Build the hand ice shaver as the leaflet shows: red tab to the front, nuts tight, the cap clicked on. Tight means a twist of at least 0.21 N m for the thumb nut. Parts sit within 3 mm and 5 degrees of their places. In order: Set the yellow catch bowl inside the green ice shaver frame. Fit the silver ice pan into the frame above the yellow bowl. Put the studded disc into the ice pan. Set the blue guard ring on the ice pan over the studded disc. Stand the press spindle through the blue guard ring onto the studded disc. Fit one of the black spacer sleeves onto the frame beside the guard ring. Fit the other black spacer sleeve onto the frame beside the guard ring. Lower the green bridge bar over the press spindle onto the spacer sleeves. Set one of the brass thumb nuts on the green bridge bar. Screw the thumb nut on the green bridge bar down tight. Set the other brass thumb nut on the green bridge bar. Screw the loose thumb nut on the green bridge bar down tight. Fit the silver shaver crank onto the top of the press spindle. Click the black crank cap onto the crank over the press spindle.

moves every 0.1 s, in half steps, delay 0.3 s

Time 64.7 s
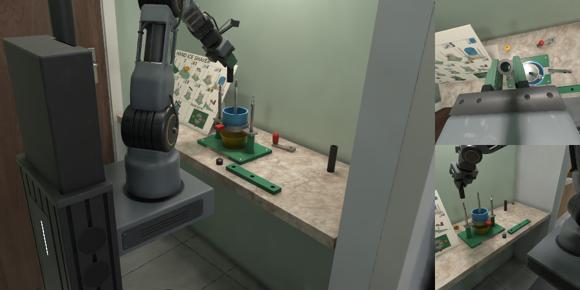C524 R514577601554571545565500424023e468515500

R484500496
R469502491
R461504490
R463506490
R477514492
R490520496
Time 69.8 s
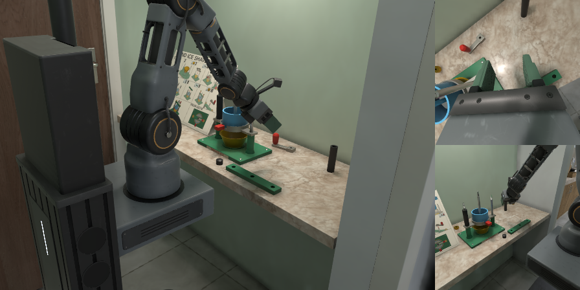C524 R546612542567571520529500404054e477514491

R606516496500518500500
R605516502500516498500
R598514507500512498500
R586510509500508498500
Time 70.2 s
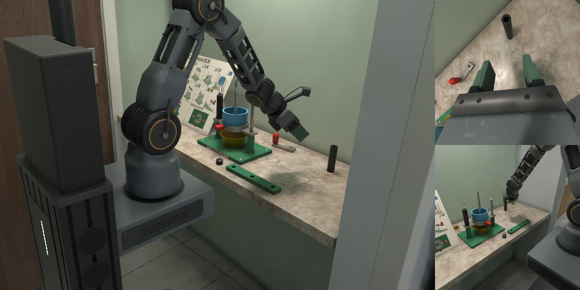C524 R571618537570571508511500401054e491520497

R565506510
R543504509
R521502507
hold
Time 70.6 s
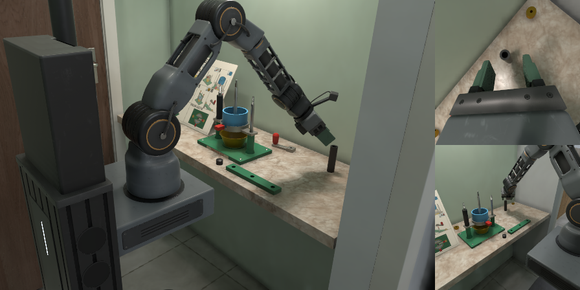C524 R592621538571570502502501400054e504529502

R502500502
hold
R500502500
R498518502
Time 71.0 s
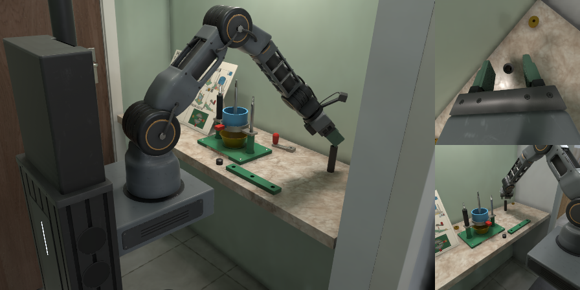C524 R598621539571570502502501400054e508532503

R497536504
R497550504500502502500
R500550502
R500540500
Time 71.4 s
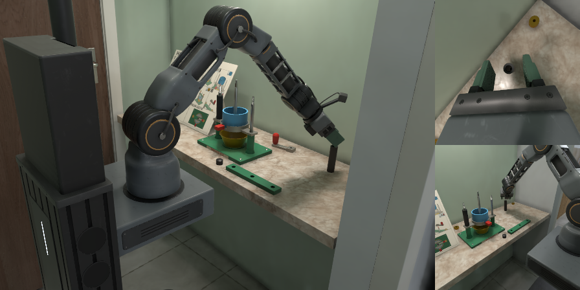C524 R598623539571570502502501400054e508533504

R500528500
R500514500
R500504500
hold
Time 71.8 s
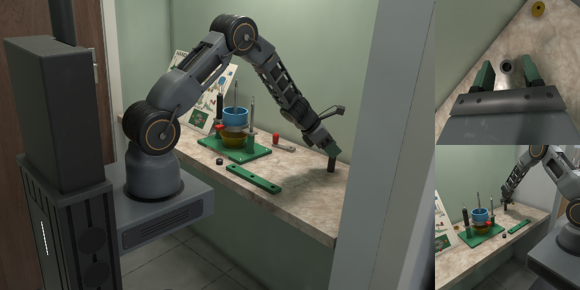C524 R597633540571571501501500400054e512538506

R500500500500500500460
R500500500500500500460
R500500500500500500460
hold
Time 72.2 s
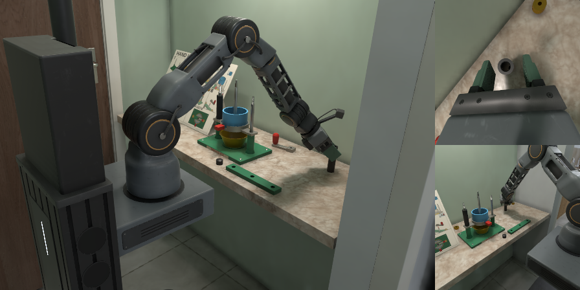C524 R597635540571571501501501400054e513539507

R500500500498500500460
R500500500498500500464
hold
hold
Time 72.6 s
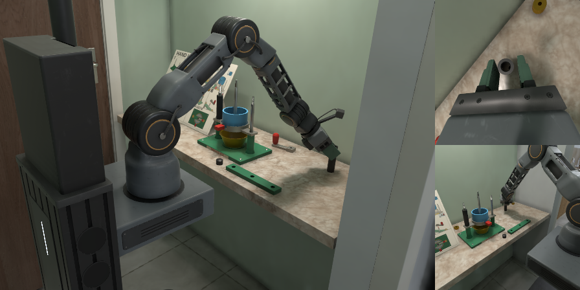C524 R597635540571571501501500400032e513539507

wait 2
R487488506
R472472514500498500500
R456454522500494500500
R443442526500488500500
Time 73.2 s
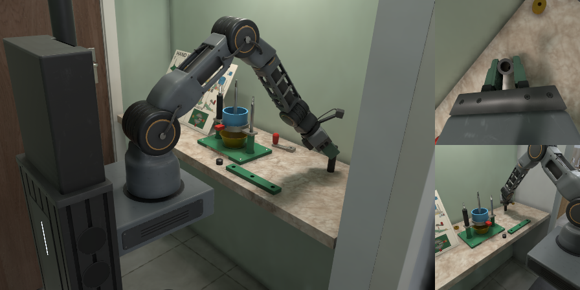C524 R597635540571570500501500400023e513539507

R434432532500482500500
R430428536500480500500
R428426535500478500500
R428426535500476500500
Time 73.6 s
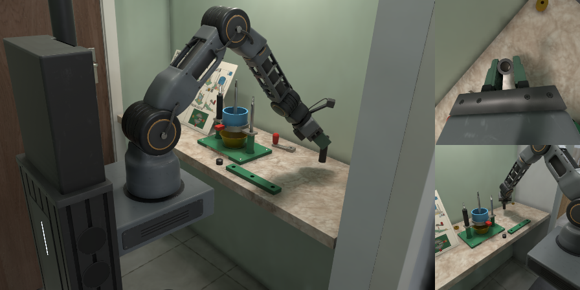C524 R588626544571570504506500400023e505531506

R427424537500476502500
R427424537500476502500
R427424537500476500500
R428426535500478500500
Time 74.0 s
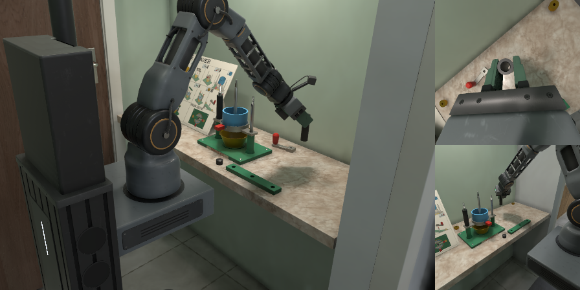C524 R573610551570570515522500402023e490520500

R427426537500478500500
R427428537500478500500
R434434534500482502500
R443444530500488502500
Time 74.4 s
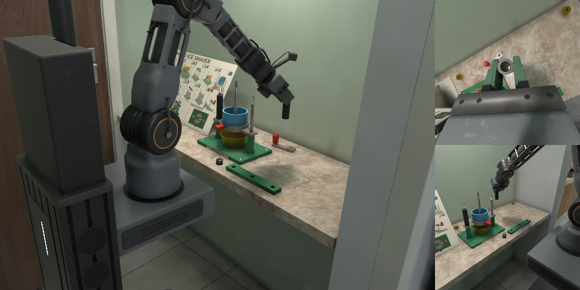C524 R557593559566570527538500407023e477514491

R458462522500492500500
R473478516
R489490508
hold
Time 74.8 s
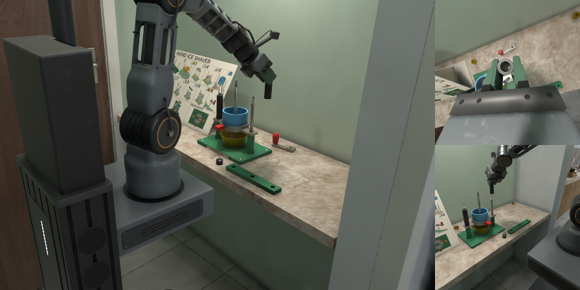C524 R544581565563570535549500413023e469511484

hold
R484500496
R469502493
R467506491
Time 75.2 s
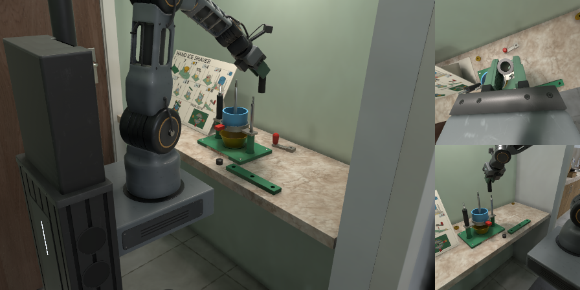C524 R539577568562570536551500414023e467511483

R477514492
R486520496
R494522499
R500526500
